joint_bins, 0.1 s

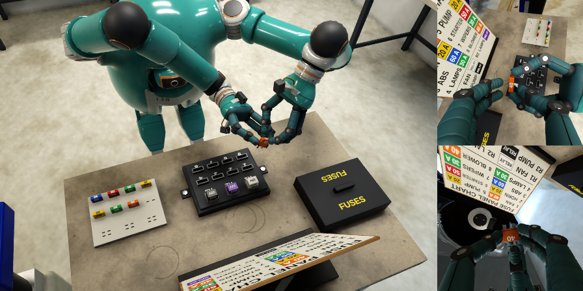R joints 152 16 -118 113 -149 93 -155, 539 114 223, 99 15 2, -12 88 -45, 25, tips 0 -21 145, 12 20 146, -12 22 147. L joints 94 59 -25 94 -83 98 -113, 548 135 246, 19 -51 -84, -97 -20 -10, 23, tips 0 20 146, 12 -19 147, -12 -19 147. Torso joints 413. Base. Camera 948 -156 814, -57 23 -79, 35 94 1

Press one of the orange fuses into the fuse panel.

128 128 128 128 128 128 128 20 128 128 128 128 128 128 128 128 128 127 127 127 129 127 126 129 46 128 128 128 128 128 128 128 128 128 128 128 128 128
